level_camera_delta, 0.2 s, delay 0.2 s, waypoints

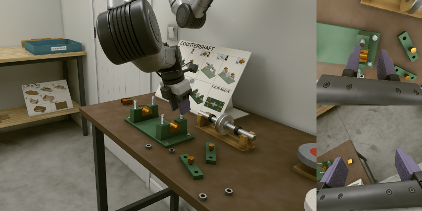R -109 -17 1451, -74 64 -22, -27 1 96, 94. L 79 323 869, 27 95 19, 58 0 -82, 34. Base. Camera 437, 1 34 94, 100 -2 0

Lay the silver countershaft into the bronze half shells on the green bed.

R500500500 L595482507516502478500 B500500500
